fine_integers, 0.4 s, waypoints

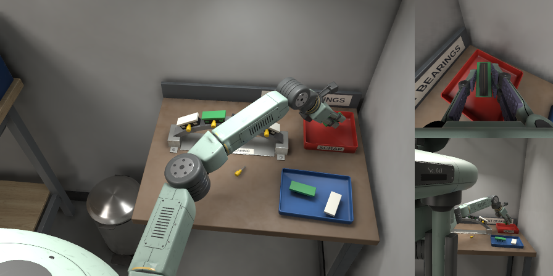R 1047 -123 931, 57 -41 -71, -59 -81 -1, 29. Camera 156 -233 1837, 53 35 -77, 51 -86 -4
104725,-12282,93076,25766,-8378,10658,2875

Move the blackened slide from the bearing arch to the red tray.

104686,-12266,89443,25768,-8380,10653,116
